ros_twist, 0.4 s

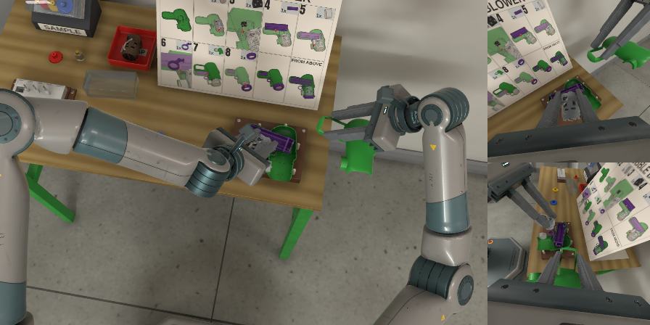R 704 -246 158, 12 63 -77, 98 -19 0, 41. L 651 -98 130, 62 -33 -71, -46 -89 0, 37. Base. Camera 210 -124 1150, 35 6 -94, 18 -98 1

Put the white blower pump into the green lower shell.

right_twist: {linear: {x: 0.000, y: -0.001, z: 0.000}, angular: {x: 0.00, y: 0.00, z: 0.00}}
right_gripper: {position: 0.031}
left_twist: {linear: {x: -0.062, y: -0.095, z: -0.018}, angular: {x: 0.00, y: 0.00, z: 0.93}}
left_gripper: {position: 0.027}
cmd_vel: {linear: {x: 0.000, y: 0.000}, angular: {z: 0.000}}
